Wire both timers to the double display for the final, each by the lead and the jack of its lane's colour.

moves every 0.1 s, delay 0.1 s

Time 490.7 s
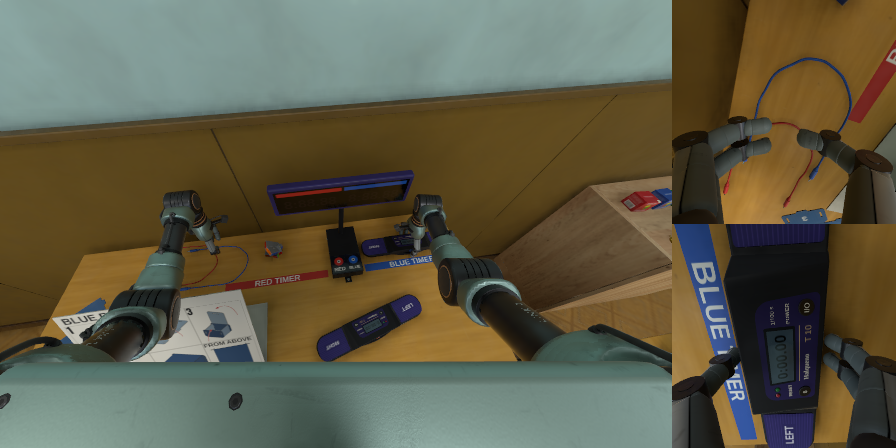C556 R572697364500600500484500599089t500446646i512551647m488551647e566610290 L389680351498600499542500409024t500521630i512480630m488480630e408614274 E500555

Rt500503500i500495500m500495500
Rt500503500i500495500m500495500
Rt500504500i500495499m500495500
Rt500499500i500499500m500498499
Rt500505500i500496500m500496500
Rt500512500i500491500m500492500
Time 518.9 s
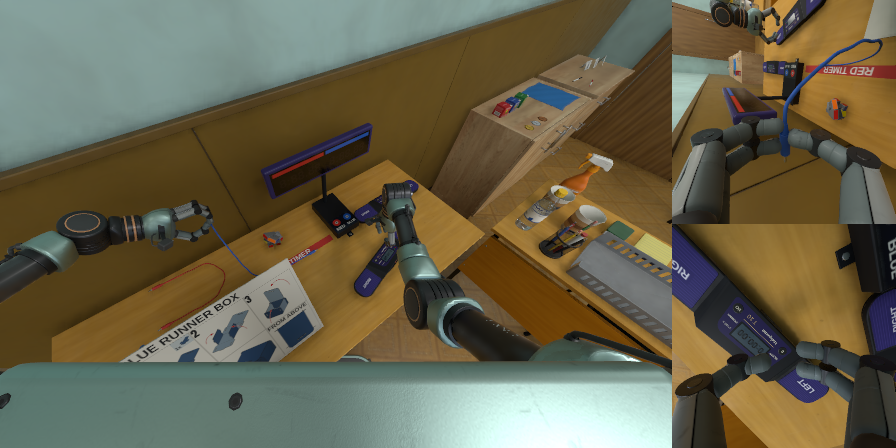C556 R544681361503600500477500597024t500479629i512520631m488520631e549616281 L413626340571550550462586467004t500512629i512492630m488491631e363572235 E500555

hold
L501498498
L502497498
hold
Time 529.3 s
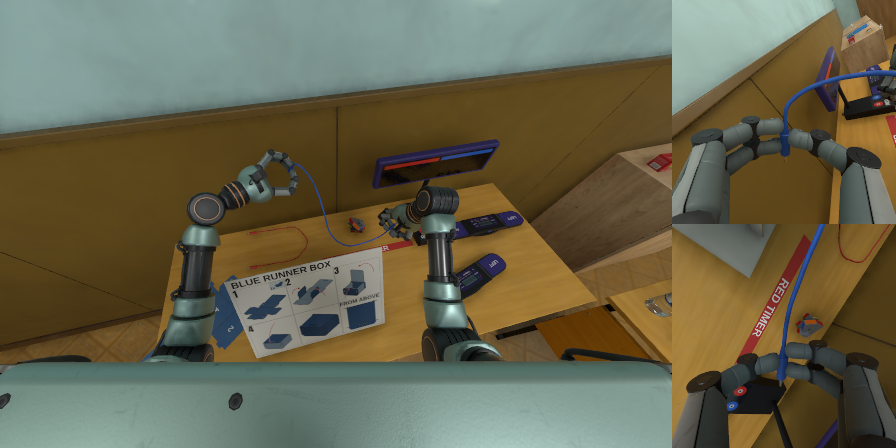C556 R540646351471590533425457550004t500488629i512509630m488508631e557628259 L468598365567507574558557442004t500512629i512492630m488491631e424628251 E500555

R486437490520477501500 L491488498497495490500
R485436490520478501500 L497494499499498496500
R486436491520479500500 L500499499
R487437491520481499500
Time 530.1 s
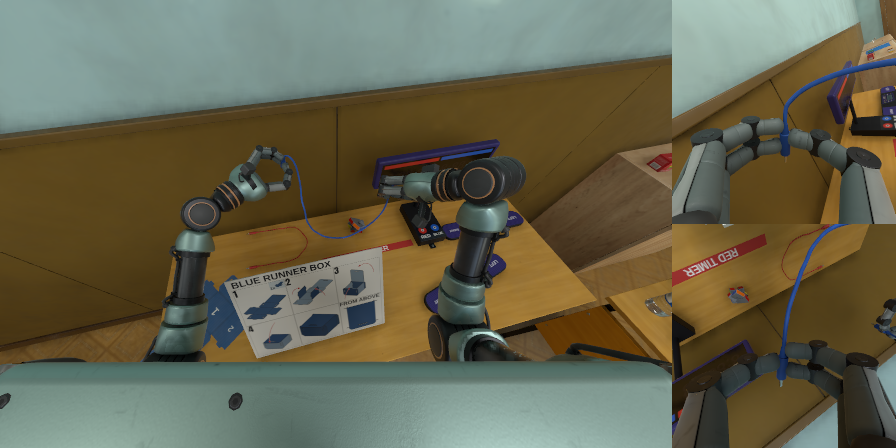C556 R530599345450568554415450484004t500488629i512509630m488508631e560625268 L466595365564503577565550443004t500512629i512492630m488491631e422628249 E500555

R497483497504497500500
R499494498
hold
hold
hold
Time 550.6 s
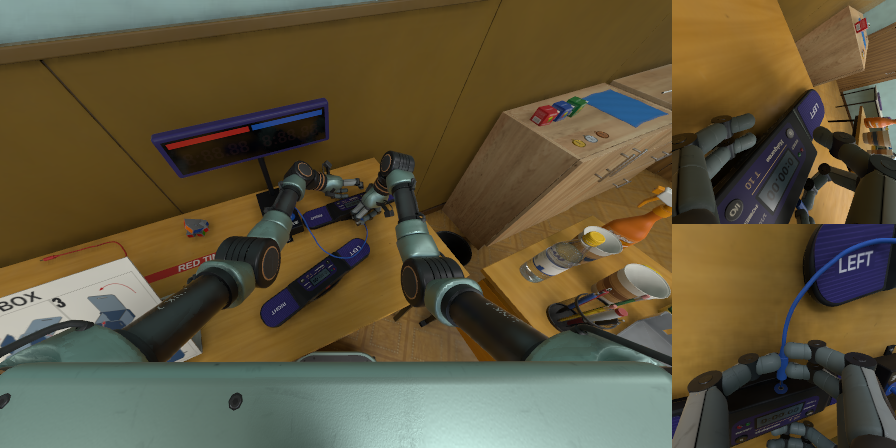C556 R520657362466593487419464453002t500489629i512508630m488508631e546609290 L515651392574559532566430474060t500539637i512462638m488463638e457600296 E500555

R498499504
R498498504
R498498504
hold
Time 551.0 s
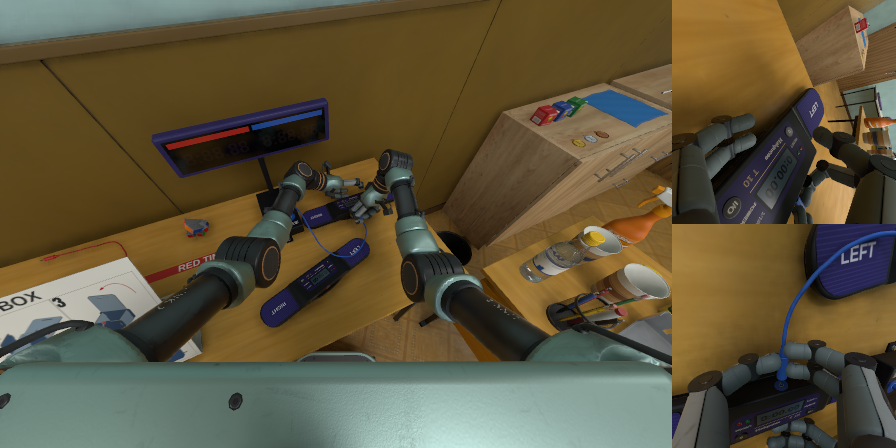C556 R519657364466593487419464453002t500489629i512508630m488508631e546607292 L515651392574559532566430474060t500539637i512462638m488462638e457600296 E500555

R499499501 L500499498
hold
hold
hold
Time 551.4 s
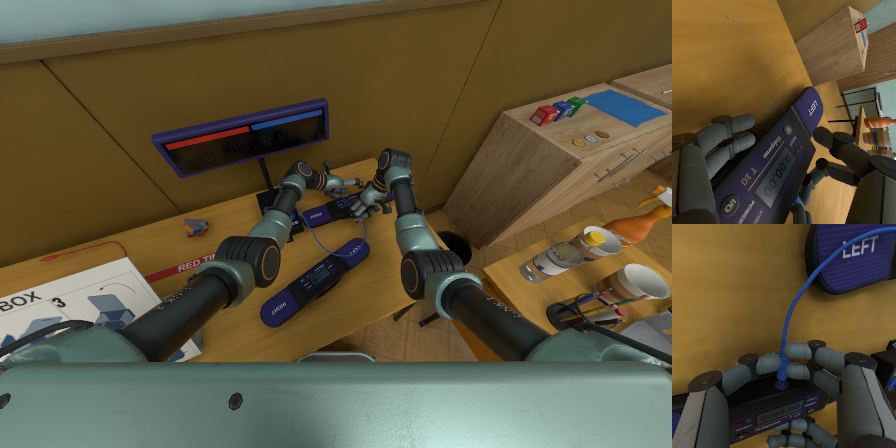C556 R519657365466593487419464453002t500489629i512508630m488508631e546606293 L514651392574559532566430474060t500539637i512462638m488461639e457600296 E500555

Lm500502499
R499498501 L501499496
R498498503 L501499495
R497498504499500500500 L502499494
R497497505 L502500494
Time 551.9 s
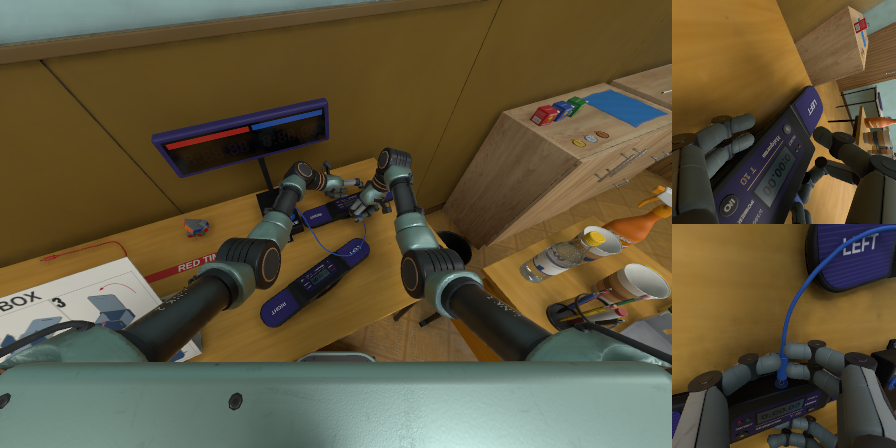C556 R519657365467593486419464454002t500489629i512508630m488508631e546605294 L515651392574559532567430473061t500539637i512462638m488460638e457601295 E500555

R497497505 L502500494m500504500
R497497506 L503500493m500506500
R496496508500500500500 L503501492
R496496509 L504502491m500509499
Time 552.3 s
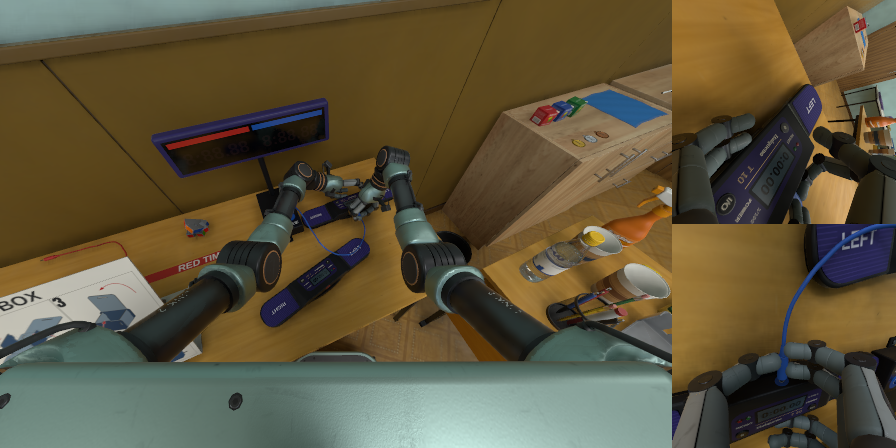C556 R518657367467593485419464454002t500489629i512508630m488508631e546603296 L514650392574558533567431472063t500539637i512462638m488456639e457602295 E500555

R496496509 L504502491m500511498
R495496510 L505503489m500514498
R496496508500500500500 Lm500515498
Lm500517497
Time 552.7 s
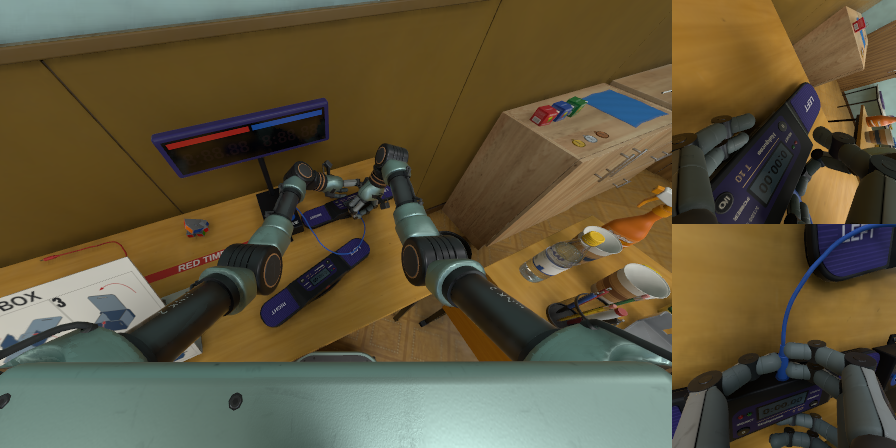C556 R518657368467593484419463454002t500489629i512508630m488508631e546600298 L514650391574558533567432471064t500539637i512462638m488454639e457603294 E500555

Lm500519497
Lm500521496
R496496506502501500500 Lm500522496
Lm500523495
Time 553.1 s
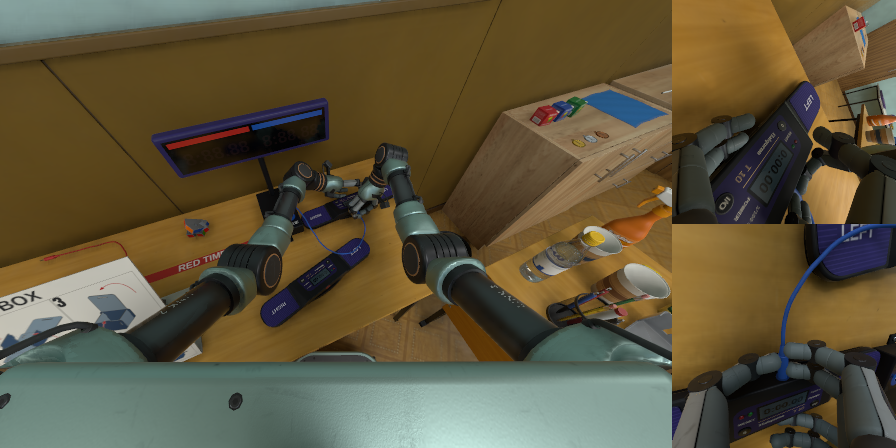C556 R518657368467593484419463455002t500489629i512508630m488508631e546600298 L514650391574559533567432471063t500539637i512462638m488455639e457603294 E500555

Lm500524495
R497496503 L506503491m500525495
R499496499 L505503492m500526495
R501497495 L505502493m500526494
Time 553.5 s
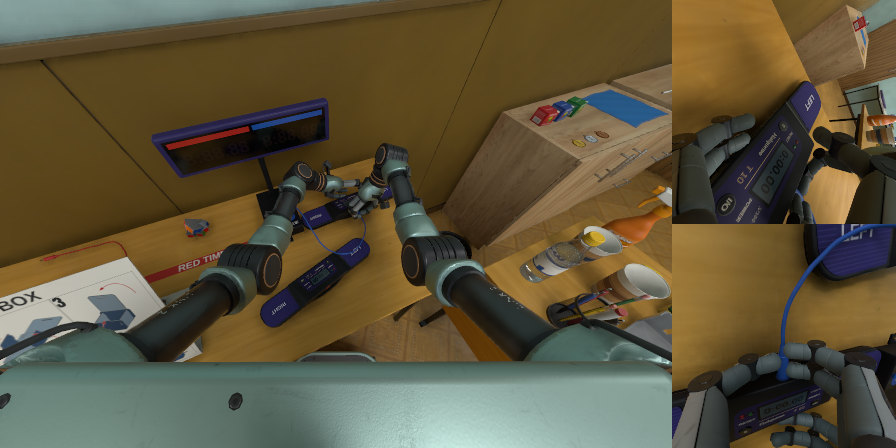C556 R518657367467593484419464455002t500489629i512508630m488508631e546602297 L514650391574559533567432471061t500539637i512462638m488459638e457603294 E500555

R502497492 L505501495m500524494
R503497491 L504498497
R503498490 L502497498
R502499491 L501498498m500510497
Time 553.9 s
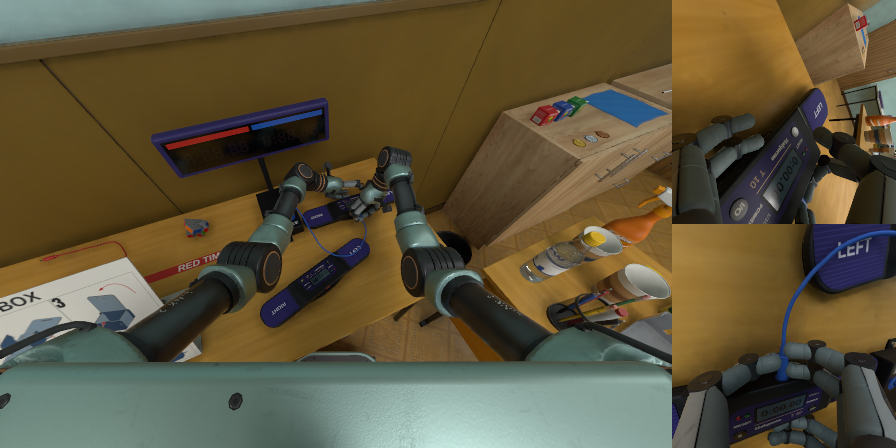C556 R519657364467593485419464455002t500489629i512508630m488508631e546606292 L515651390575559532566430473053t500539637i512462638m488476634e457602294 E500555

L500498499m500503500
Lm500487505
Lm500483505
Lm500485503
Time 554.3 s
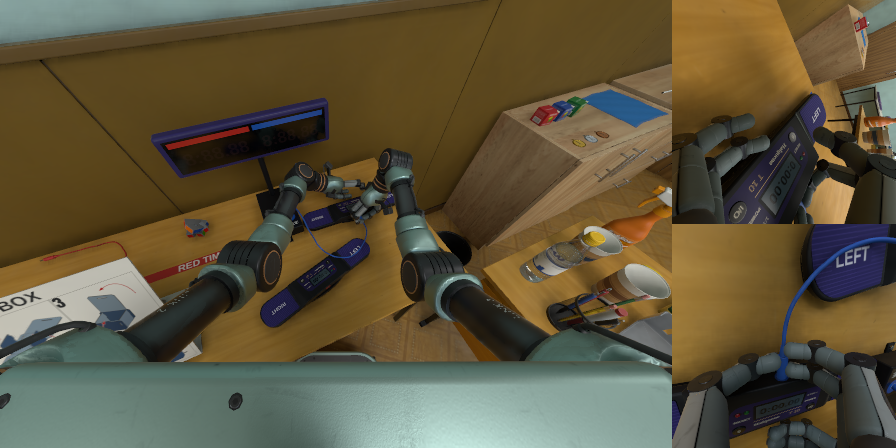C556 R520657363467593485419464455002t500489629i512508630m488508631e546607292 L515651391575559532566430474055t500539637i512462638m488471637e457602295 E500555

Lm500491501
L499498498
Rt500518487m500484490 L499497498
Rt500515489i500489493m500487492
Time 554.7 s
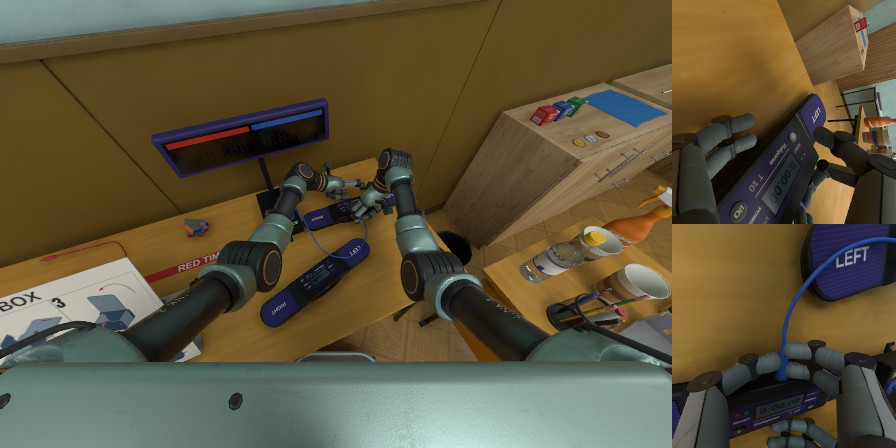C556 R520657363467593485419464455002t500489630i512508630m488508631e546607292 L515651391574559532566430474059t500539637i512462638m488463638e457602294 E500555

Rt500506495i500498497m500497496 L499498499
Rt500495499i500508500m500507499
Rt500492500i500510500m500510499
Rt500491501i500511501m500511500
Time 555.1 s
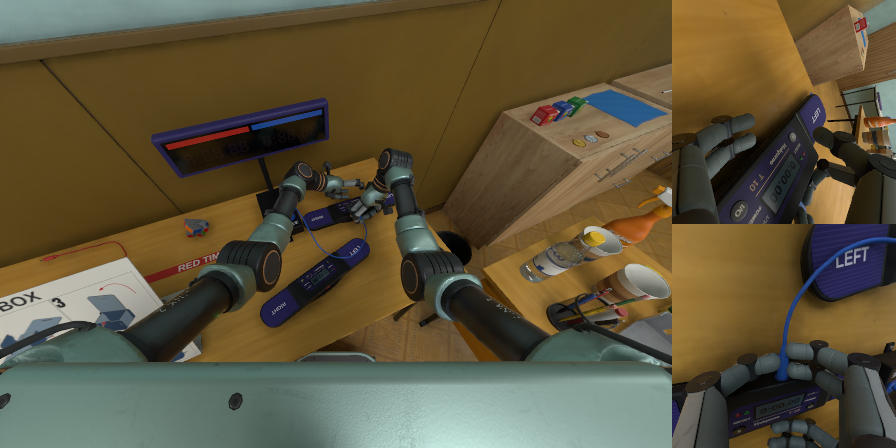C556 R520657363467593485419464455011t500485629i512513630m488513630e546607292 L515651391575559532566430474060t500539637i512462638m488462638e457602295 E500555

Rt500494501i500506501m500507501
Rt500498500m500502500
R501499499i500500501
R504491500t500501500i500499500 L500496499
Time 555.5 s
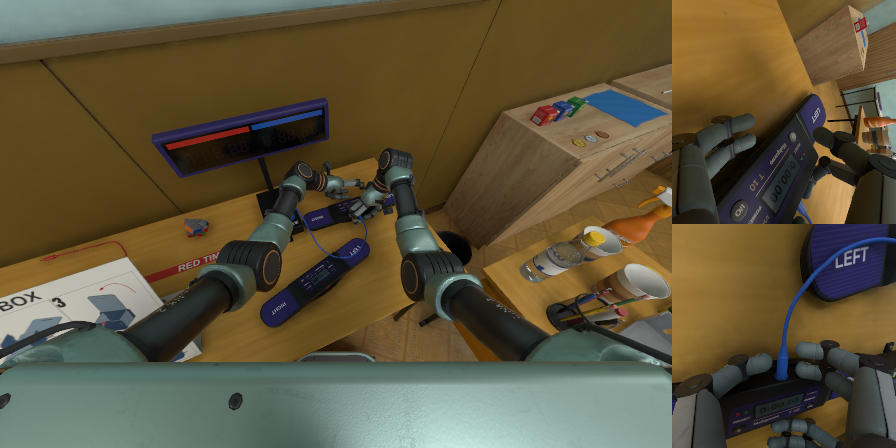C556 R520657363467593485419464454022t500480629i512519631m488519630e546607292 L515651391575559532566430474060t500539637i512462638m488462638e457602295 E500555

R508480502 L499493500
R512473503502504499500 L499489500
R516473501505512498500t500499500i500501500m500501500 L499486500
R519476499508519497500 L497482495504505500500
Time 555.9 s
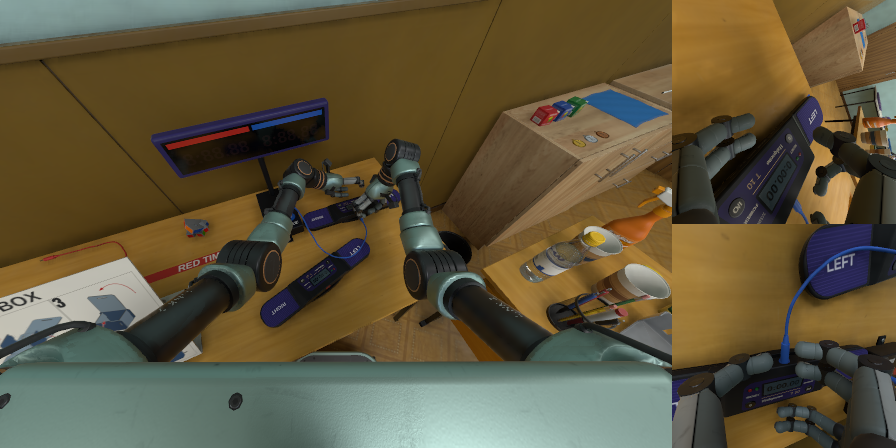C556 R524648364467594491415466460021t500480629i512519631m488519630e548608291 L515647391575559532566430474060t500539637i512462638m488462638e457602294 E500555

R522478498510524498500 L492478488511513501500
R525482497510528499500 L486474481518519501500
R527486497510529501500 L483471477521522501500t500499500i500501499m500501499
R528488497509530503500 L480471473523522502500t500492494i500509492m500509492
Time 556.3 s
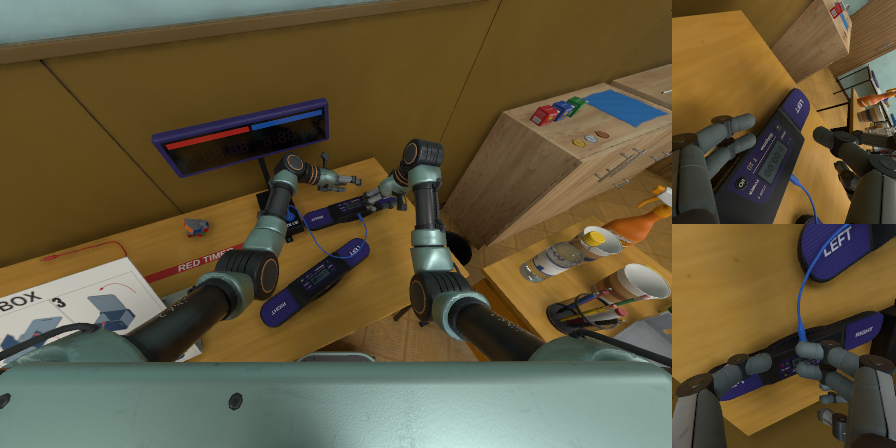C556 R535640364470594516405471490023t500479629i512519631m488520630e553617282 L510637385580554526558440445059t500539637i512463638m488463638e454607290 E500555

R530490496508530505500 L478470469524522503500t500487493i500512493m500512493
R530491496506529506500 L475471464525519505500t500490494i500511495m500511495
R529492496504527507500 L471473461524514506500i500508498m500508498
R529493496502527507500 L466475459522508507500t500498499i500506499m500506499
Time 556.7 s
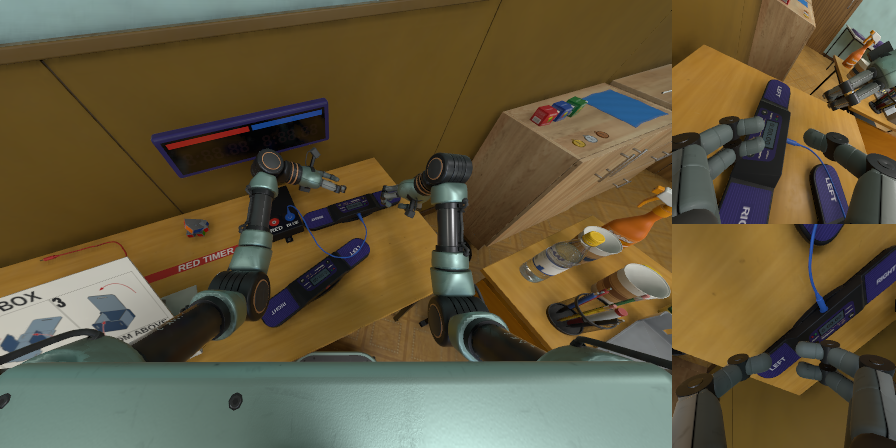C556 R547636364474589536411463526023t500479629i512519631m488520630e563622272 L500626371583551523543469415035t500527630i512475631m488475631e449616281 E500555

R530493496500528508500 L461476459519501509500t500498499i500505499m500505499
R529492497499527509500 L457477461515495509500t500496500m500503500
R532491497498528510500 L452477461512490510500t500495499i500501499m500501499
R533489497497528511500 L450477463509487510500t500499500i500501500m500501500
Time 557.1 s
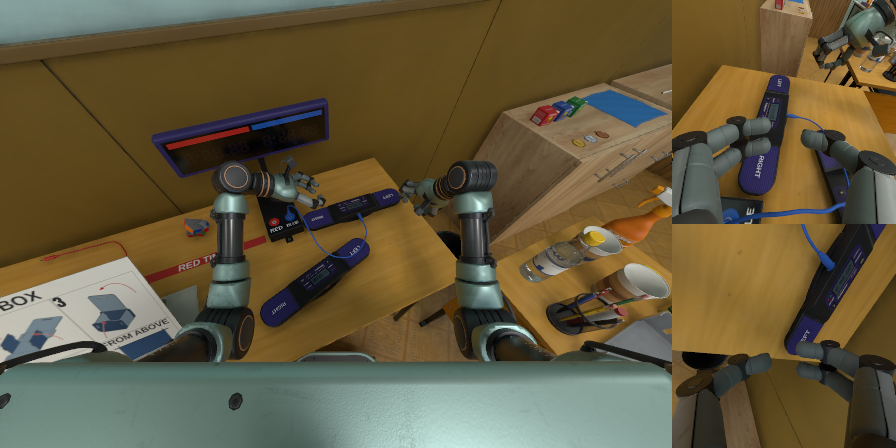C556 R560633363479587545433454558023t500479629i512519631m488520630e577622268 L482616355574555539549496413027t500523629i512480630m488480630e439626264 E500555

R534487497496527511500 L448478464506486511500t500499499i500502499m500502499
R532486498496525509500 L446481465503487512500t500494497i500507498m500507498
R526487499497519507500 L448487470499490513500t500499500i500501500m500501500
R519489499498513505500 L448492476497492515500t500499501i500498501m500498501
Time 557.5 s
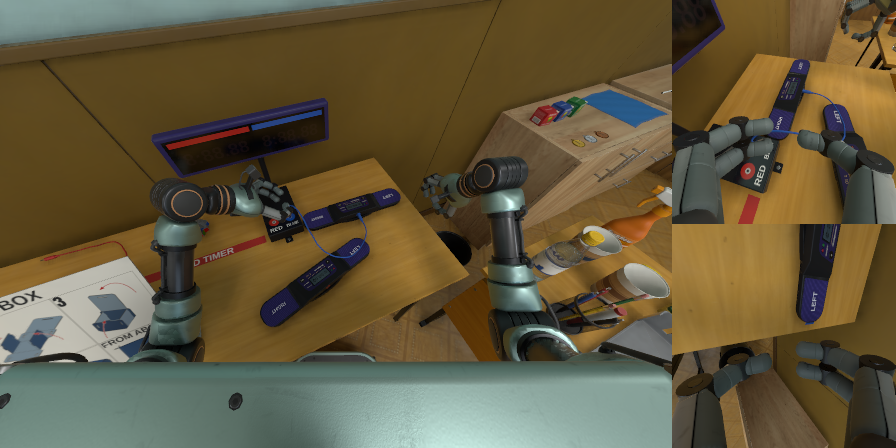C556 R573628363483587547464450579023t500479629i512519631m488520630e591618267 L460609341555564554563510423019t500520627i512484629m488484629e411624253 E500555

R511494499498507502500 L446497483494495517500
R505497500499503501500 L441501487491496518500i500498501m500498501
L437501491489495518500t500500501
L434500494488495518500
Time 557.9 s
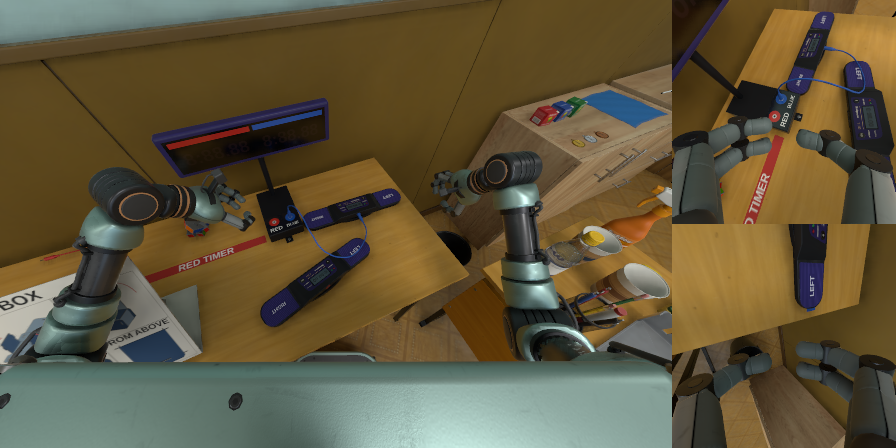C556 R576627363484587546470451582023t500479629i512519631m488520630e594616267 L436609335533581548565518426023t500521629i512480630m488480631e380603250 E500555

L434497496489495517500
L433496497489495516500
L435495497489496514500
L439495497490496512500
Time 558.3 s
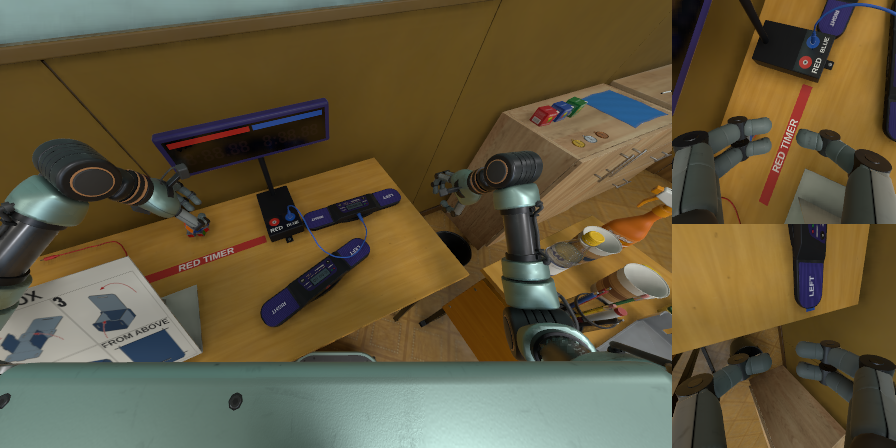C556 R576627363484587547470451582023t500479629i512519631m488520630e594616267 L408609334511593535565520427023t500521630i512480631m488480631e366580248 E500555

L446495497491497509500
L453497497493497507500
L461498497494498506500
L466498496495499505500
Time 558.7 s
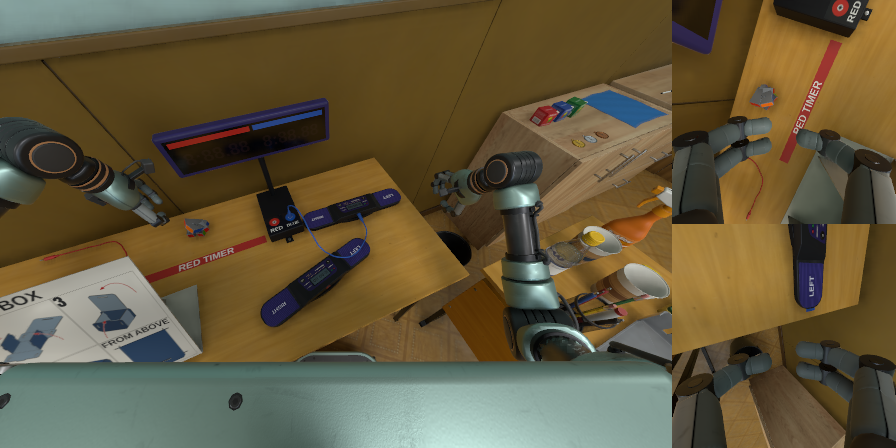C556 R576627363484587547470451582023t500479629i512519631m488520630e594616267 L388608333499597525566519427023t500521630i512480631m488480631e362569246 E500555

L478498497
L490498497499500501500
hold
hold
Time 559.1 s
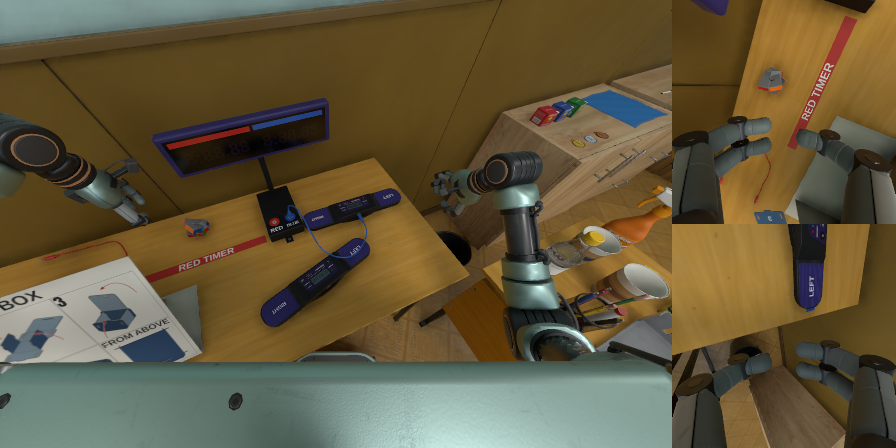C556 R576627363484587547470451582023t500479629i512519631m488520630e594616267 L382607333497598522566518427023t500521630i512480631m488480631e361565245 E500555

hold
hold
L501499498
hold
L501500498
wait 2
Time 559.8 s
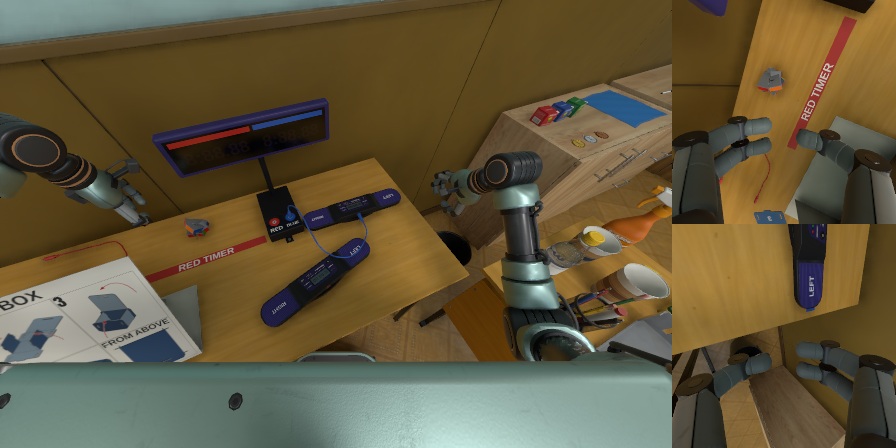C556 R576627363484587547470451582023t500479629i512519631m488520630e594616267 L382608333497597522566518427023t500521630i512480631m488480631e361565245 E500555

hold
B500501500
B498505499
B495513497
L499499498 B491523495
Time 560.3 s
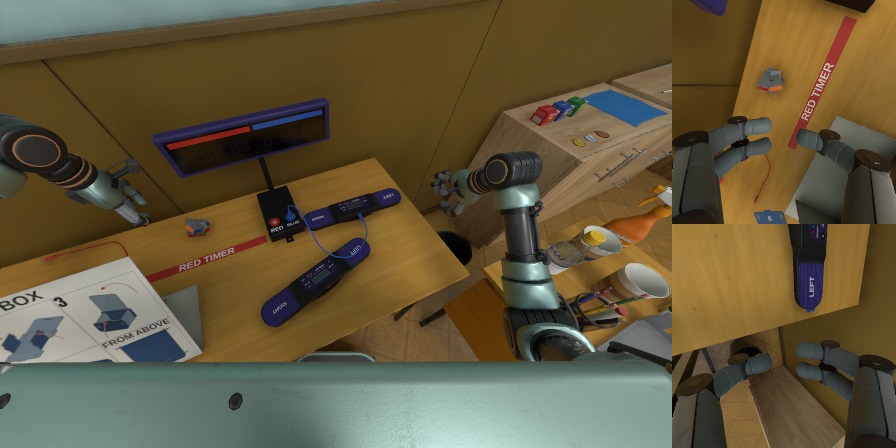C556 R576627363484587546470451582023t500479629i512519631m488520630e593616267 L382607332497598522566518427023t500521630i512480631m488480631e360565244 E500555

B488532494
B486539493
B483546491
R499499499 B481553489
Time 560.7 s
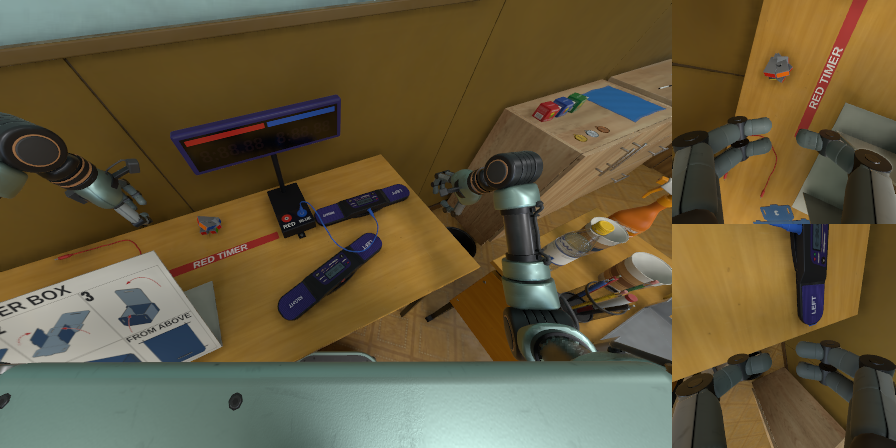C556 R576627363484587547470451582023t500479629i512519631m488520630e594616267 L382607333497597522566518427023t500521630i512480631m488480631e361565245 E500555

B479558488
B478562488
B476565487
B475568486
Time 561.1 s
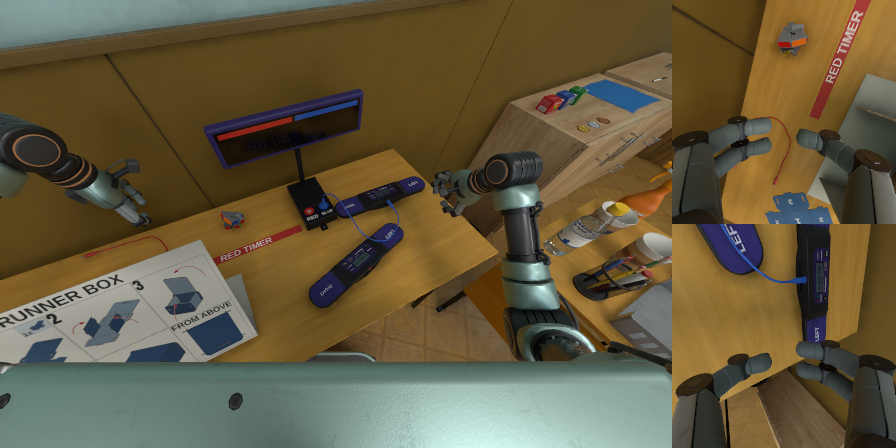C556 R576627363484587547470451582023t500479629i512519631m488520630e593616267 L382607333497598522566518427023t500521630i512480631m488480631e361565245 E500555

B475568487
B476568487
B476568487
B477564487
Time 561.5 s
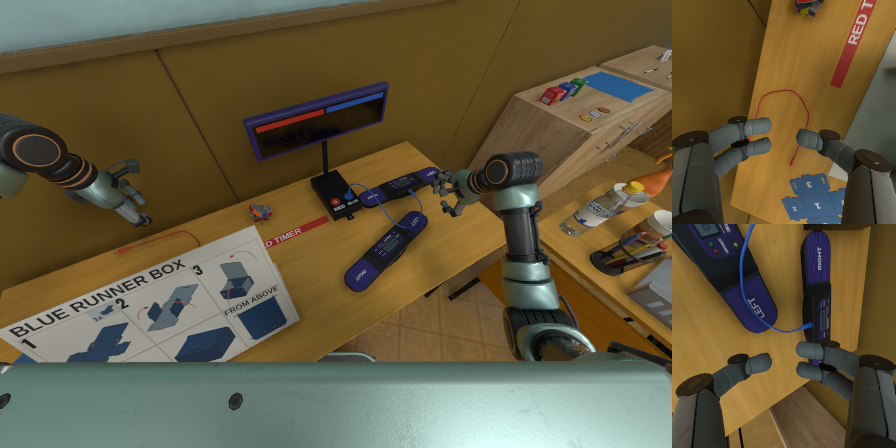C556 R576627363484587547470451582023t500479629i512519631m488520630e594616268 L382608333497597522566518427023t500521630i512480631m488480631e362566245 E500555

B478561488
B480556488
B481551490
B483546491
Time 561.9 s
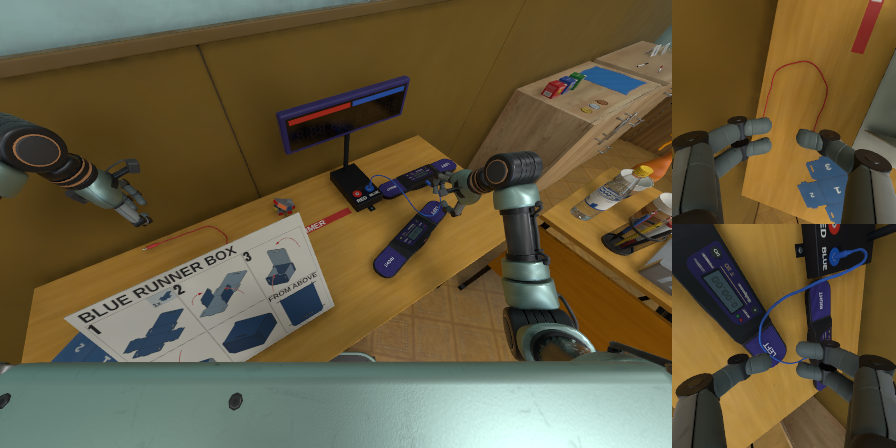C556 R576627363484587547470451582023t500479629i512519631m488520630e594616267 L382607333497598522566518427023t500521630i512480631m488480631e362566245 E500555

B486537493
B489530494
B492521495
B496513497
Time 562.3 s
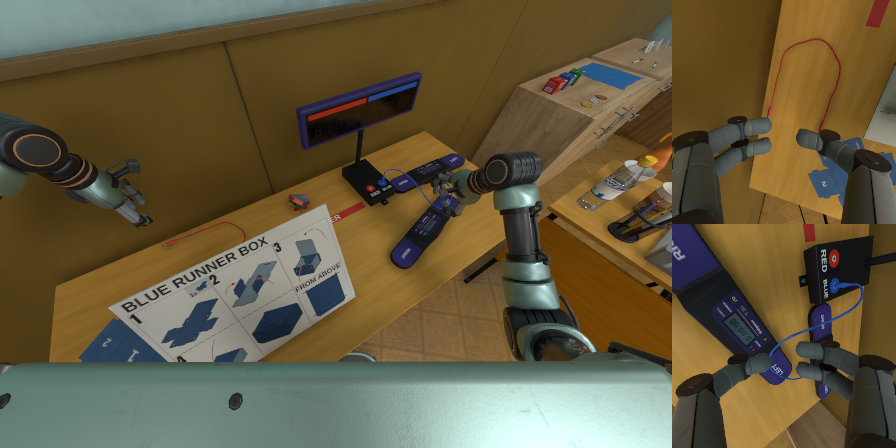C556 R577627363484587547470451582023t500479629i512519631m488520630e595616268 L383608333498597522566518427023t500521630i512480631m488480631e362566245 E500555

hold
hold
hold
hold
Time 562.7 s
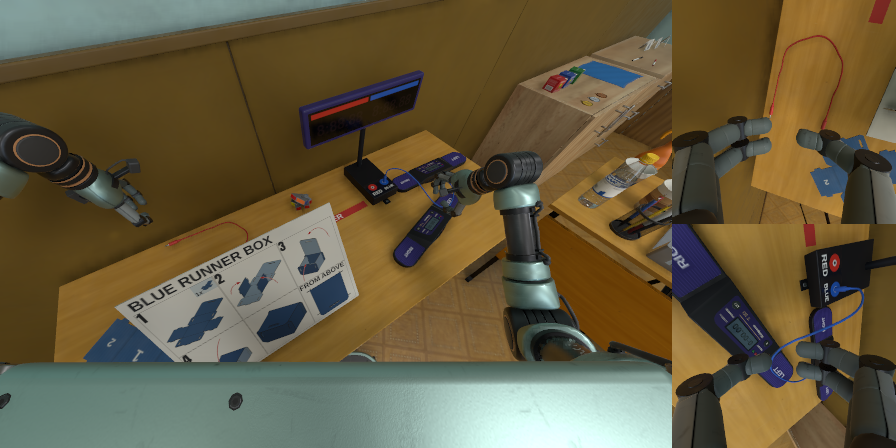C556 R576627363484587546470451582023t500479629i512519631m488520630e594616267 L382607333497598522566518427023t500521630i512480631m488480631e361566245 E500555

hold
hold
hold
hold
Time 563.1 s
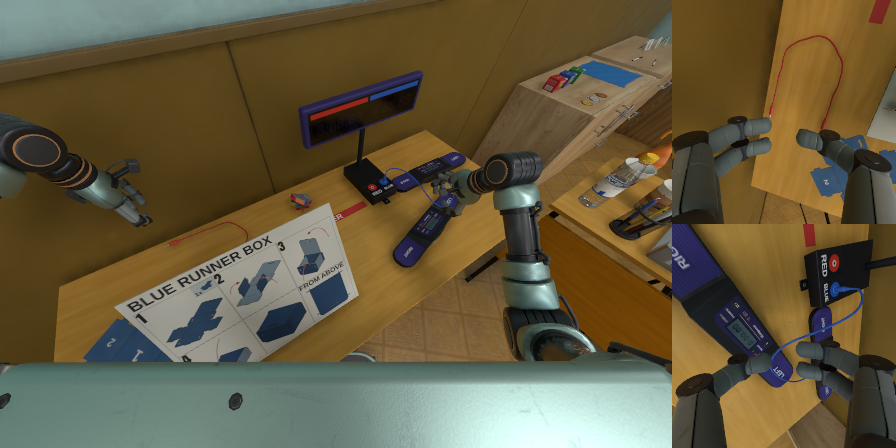C556 R576627363484587547470451582023t500479629i512519631m488520630e594616267 L382607333497598522566518427023t500521630i512480631m488480631e362566245 E500555

L502510500499501500500
L503523502497502501500
L505537503494504501500
L506544500492505501500
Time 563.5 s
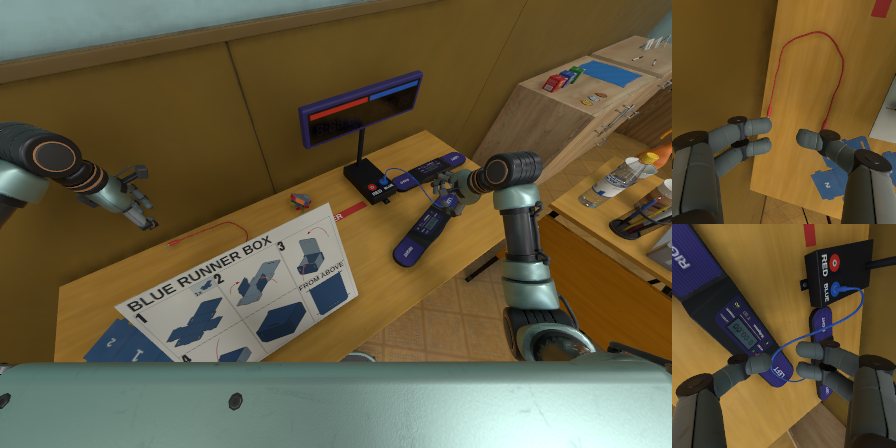C556 R576627363484587547470451582023t500479629i512519631m488520630e594616267 L383616334497598518563515424023t500521630i512480631m488480631e367582249 E500555

L507547486491505501500
L507545471491505501500
L506539460493505501500
L505533456494504500500
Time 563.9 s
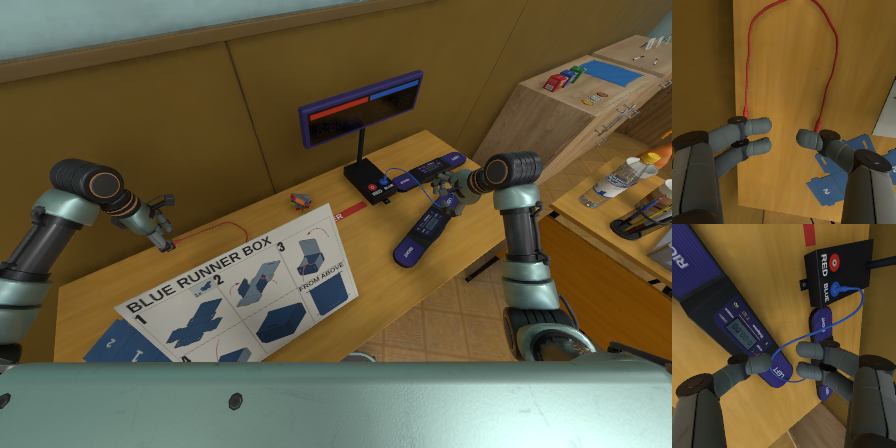C556 R576627363484587547470451582023t500479629i512519631m488520630e594616267 L386635324497600506558506418023t500521630i512480631m488480631e370589244 E500555

L503526460494504500500
L502521468495503500500
L502518478
L501515487499501499500
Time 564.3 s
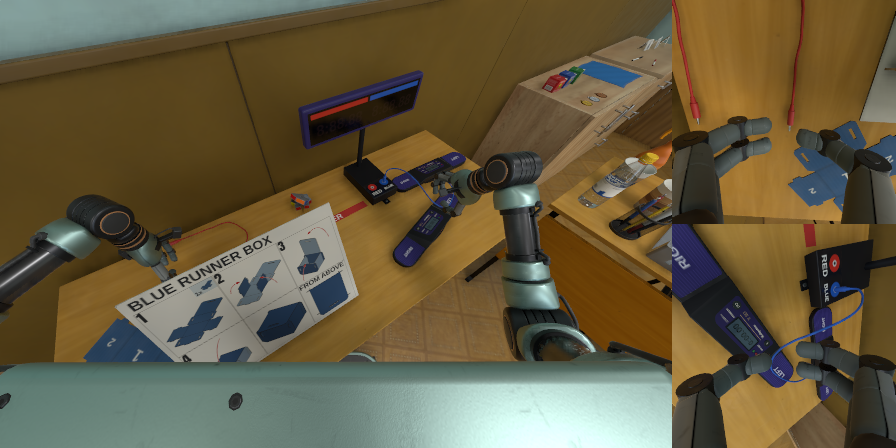C556 R576627363484587547470451582023t500479629i512519631m488520630e594616267 L387646311497600499554501416023t500521630i512480631m488480631e363575236 E500555

L501509493
hold
hold
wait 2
L499510499
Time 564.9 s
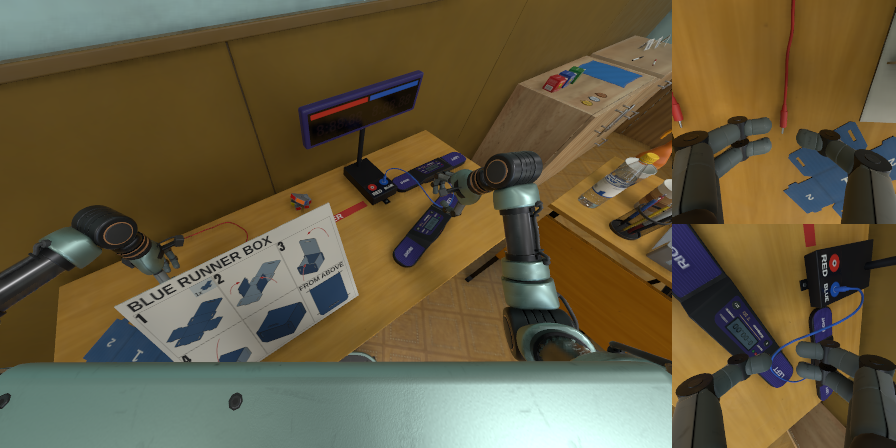C556 R576627363484587547470451582023t500479629i512519631m488520630e594616267 L387648309498600499554500416023t500521630i512480631m488480631e363575236 E500555

L499521498
L500526498499501500500
L500523498
L501520499
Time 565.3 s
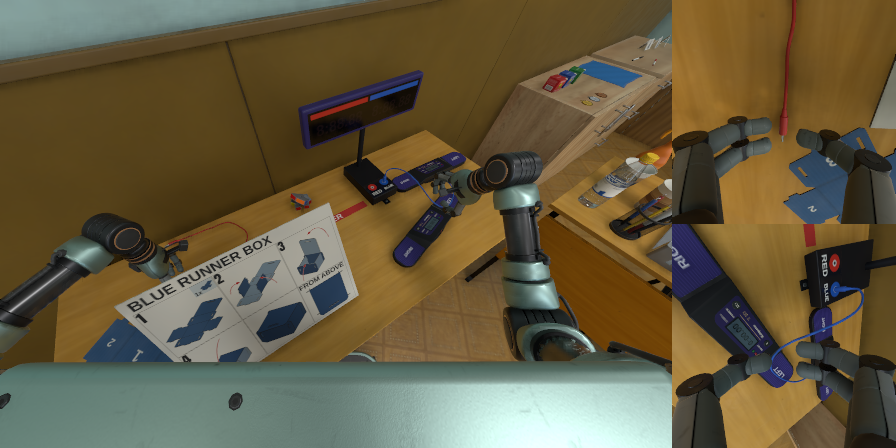C556 R576627363484587547470451582023t500479629i512519631m488520630e594616267 L387657309498600498553499415023t500521630i512480631m488480631e370590233 E500555

L501515499
L501508499
hold
hold
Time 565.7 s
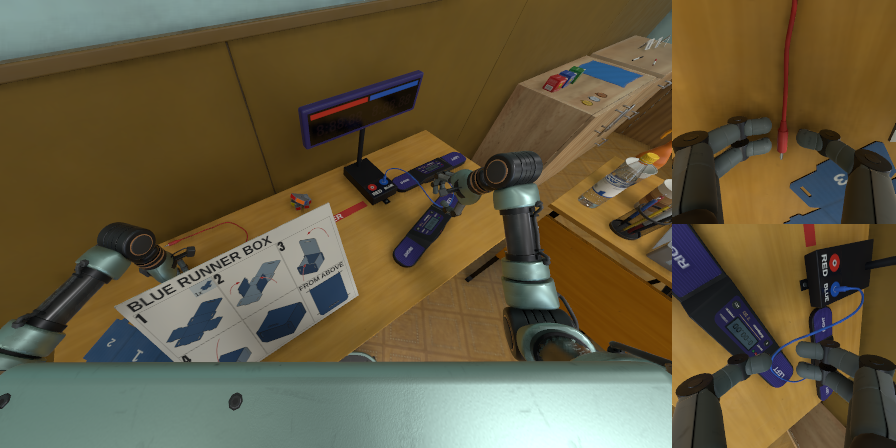C556 R576627363484587547470451582023t500479629i512519631m488520630e594616267 L387662309498600498553499415023t500521630i512480631m488480631e373595232 E500555

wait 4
L500499500
hold
hold
hold
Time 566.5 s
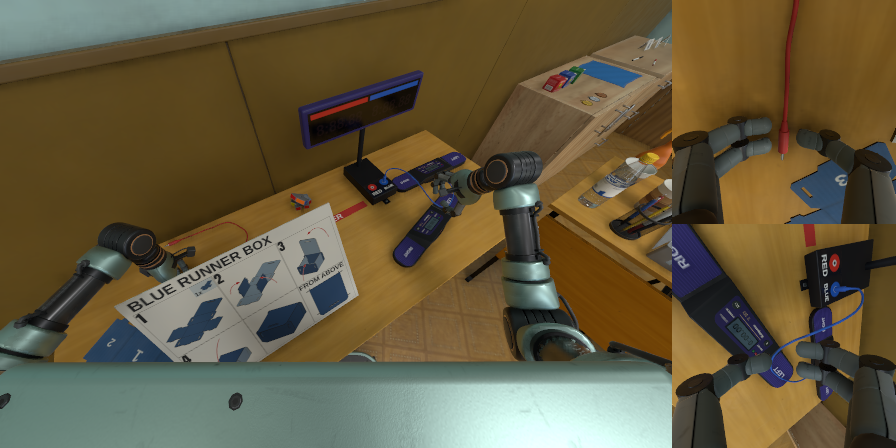C556 R576627363484587547470451582023t500479629i512519631m488520630e594616267 L387662309498600498553499415023t500521630i512480631m488480631e373596232 E500555

hold
L501502499501501501500
L501503498
L501502498
Lt500495500i500505500m500505500
L500500499
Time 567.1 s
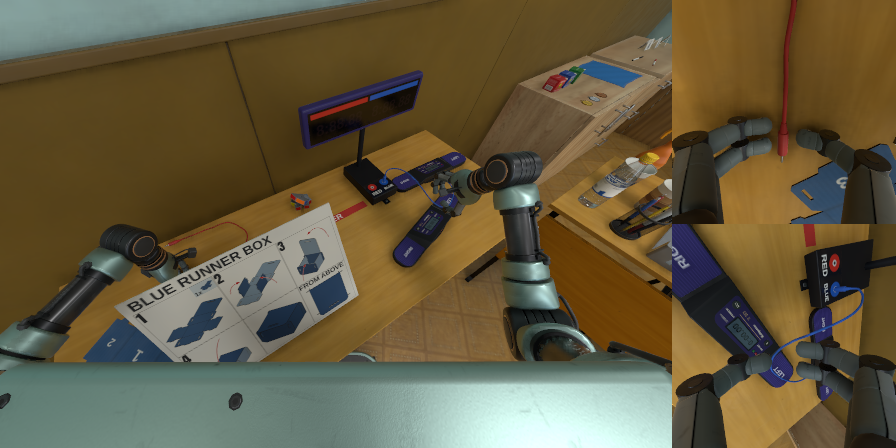C556 R576627363484587547470451582023t500479629i512519631m488520630e594616267 L387663309497600499552501414023t500520629i512480630m488480631e374596232 E500555

Lm500505500
Lt500497500i500504500m500505500
Li500504500m500505500
Lt500497500i500504500m500505500
